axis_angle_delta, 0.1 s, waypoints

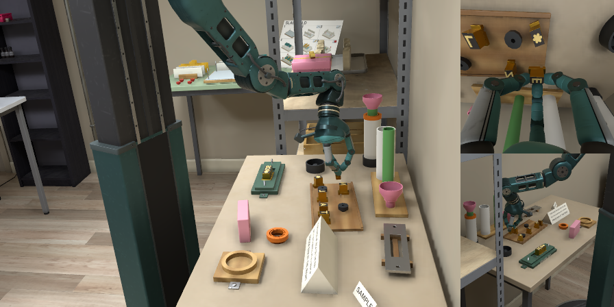R 279 381 67, 18 12 -98, -4 99 12, 12, tips 0 -20 152, 16 10 152, -2 1 149. Base. Camera 850 -805 647, -59 72 -36, 79 60 -10

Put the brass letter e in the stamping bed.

position: -1.3 0.8 2.6; rotation: 0.57 -0.36 0.74 9.8; gripper: 0.0; thumb: 0.0 0.8 -0.3; index: -1.0 -0.6 -0.4; middle: 0.3 -0.3 -0.1
